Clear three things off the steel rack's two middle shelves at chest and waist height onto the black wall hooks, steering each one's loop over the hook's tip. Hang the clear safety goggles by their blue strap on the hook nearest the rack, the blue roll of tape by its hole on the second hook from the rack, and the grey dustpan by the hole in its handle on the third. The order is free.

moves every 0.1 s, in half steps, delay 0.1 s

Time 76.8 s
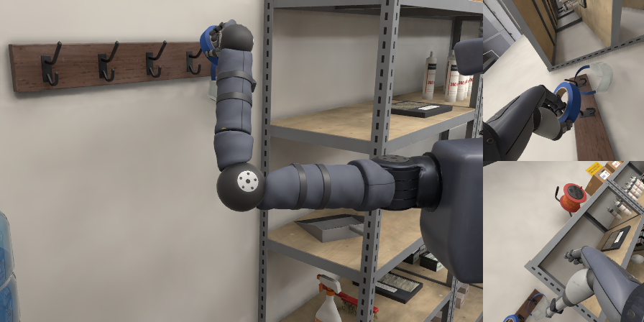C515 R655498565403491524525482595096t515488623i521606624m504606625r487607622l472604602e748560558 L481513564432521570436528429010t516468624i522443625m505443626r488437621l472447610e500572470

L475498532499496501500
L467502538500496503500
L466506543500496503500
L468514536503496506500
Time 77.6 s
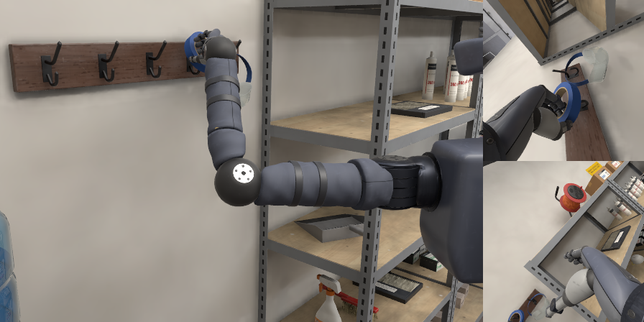C515 R655498565403491524525482595096t515488623i521606624m504606625r487607622l472604602e748560558 L469519577428514568437526427010t516468624i522443625m505443626r488437621l472447610e499572473

L480536516515500516500
L481534518518500519500
L481530518518502522500
L482526516519502523500
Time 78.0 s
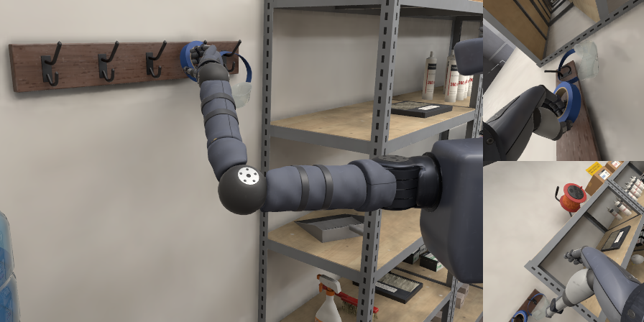C515 R655498565403491524525482595096t515488623i521606624m504606625r487607622l472604602e748560558 L465526581427496569433525431010t516468624i522443625m505443626r488437621l472447610e501574467

L481524515522500523500
L484520512519498521500
L488514511516498518500
L493510507509500513500
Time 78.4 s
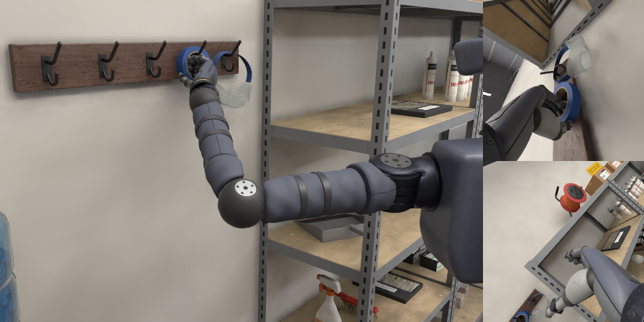C515 R655498565403491524525482595096t515488623i521606624m504606625r487607622l472604602e748560558 L461529583429476566429525434010t516468624i522443625m505443625r488437621l472447610e500583469

L496504504505500509500
L499502501
L501500501501500501500
hold
